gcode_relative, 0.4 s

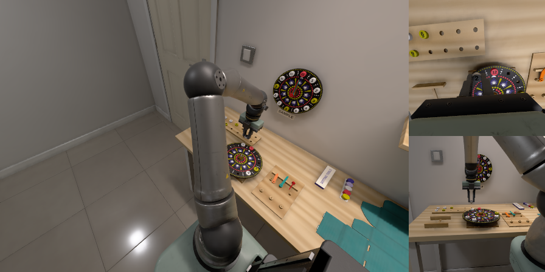R 267 -442 102, 0 0 -100, -100 -2 0, 19. Base. Camera -7 97 672, 53 -46 -72, -66 -76 0

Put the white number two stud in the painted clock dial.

G91 G1 X-81.7 Y33.4 Z-5.7 A0.0 B0.0 C0.0 S0.0
